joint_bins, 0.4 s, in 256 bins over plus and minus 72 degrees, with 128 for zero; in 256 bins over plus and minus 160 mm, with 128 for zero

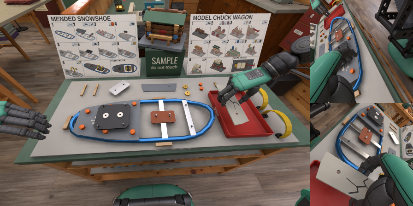R joints 114 83 -113 103 128 -72 -78, 418 -319 920, 0 1 -100, 2 100 1, 53, tips 15 13 124, 24 82 126, 7 82 125, -10 41 62, -22 40 56. L joints -19 59 45 121 110 -105 -67, 297 360 958, 0 0 -100, -1 100 0, 96, tips 15 28 113, 21 -122 114, 4 -123 115, -13 -123 111, -29 -118 91. Torso joints 231. Base. Head -3 43. Camera 142 -5 1275, 63 -4 -78, -6 -100 1

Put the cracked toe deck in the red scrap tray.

122 129 129 113 130 122 112 103 128 128 128 128 128 128 128 128 128 128 128 127 128 128 128 128 128 128 128 128 128 128 255 128 128 128 128 128 128 128 128 128 128 128 128 128 128 128 128 128 128 128 128 128
